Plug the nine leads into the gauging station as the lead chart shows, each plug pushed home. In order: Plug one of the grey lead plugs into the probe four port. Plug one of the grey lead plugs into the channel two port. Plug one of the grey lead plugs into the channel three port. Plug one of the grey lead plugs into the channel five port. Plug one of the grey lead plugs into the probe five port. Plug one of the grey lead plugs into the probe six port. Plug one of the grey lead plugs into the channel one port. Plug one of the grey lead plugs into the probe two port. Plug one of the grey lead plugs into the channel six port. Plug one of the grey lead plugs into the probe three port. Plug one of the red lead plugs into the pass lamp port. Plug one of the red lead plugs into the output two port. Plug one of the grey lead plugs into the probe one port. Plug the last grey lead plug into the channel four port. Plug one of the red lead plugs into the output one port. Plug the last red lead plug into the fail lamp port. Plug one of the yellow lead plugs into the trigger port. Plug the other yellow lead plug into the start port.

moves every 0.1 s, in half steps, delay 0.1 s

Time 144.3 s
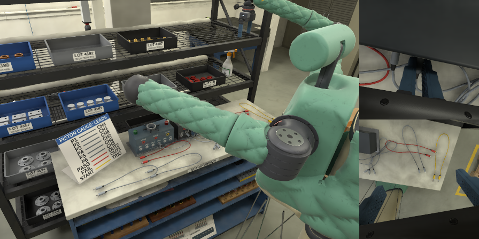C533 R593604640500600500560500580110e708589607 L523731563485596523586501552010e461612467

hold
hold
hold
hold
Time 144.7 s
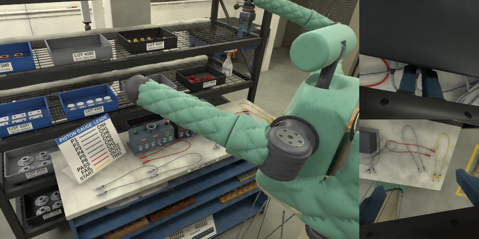C533 R593604640500600500560500580110e708589607 L522731564486597522586501552010e462612467

hold
L497498503
L500498497506500502513
hold
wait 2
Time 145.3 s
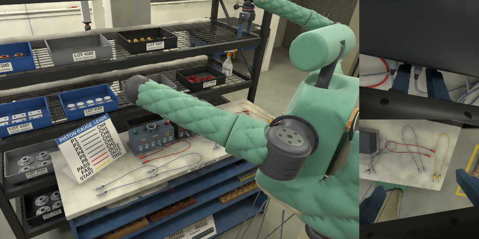C533 R592604640500600500560500580110e708589607 L522731564485596524586500552023e461612467

L502494494
L502494494500500500500
hold
L501498498
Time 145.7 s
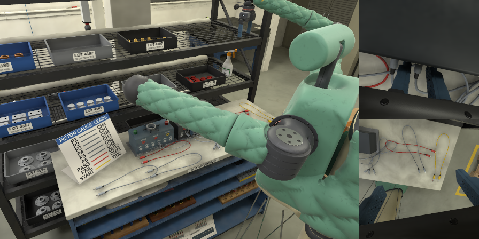C533 R593604640500600500560500580110e708590607 L522731564485596524586500552023e461612467

hold
hold
hold
L504480493
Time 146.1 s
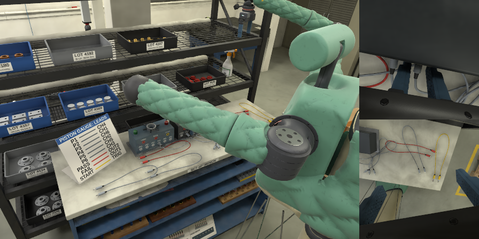C533 R593604640500600500560500580110e708589607 L522731564485596524586500552023e461612467

L506462487500498500500
L511450483500480500500
L517450483498458499513e511478512
L526456485497440497500
